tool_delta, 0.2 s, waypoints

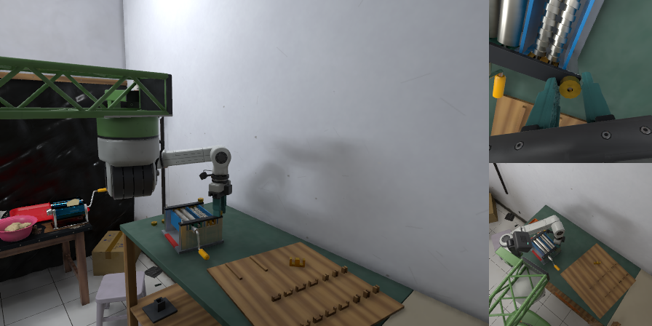R -83 435 1099, 0 100 -1, 41 1 91, 31. Base. Camera 569, 1 21 98, 100 -4 0

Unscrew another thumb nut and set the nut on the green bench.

R500500500499500553500 B500500500
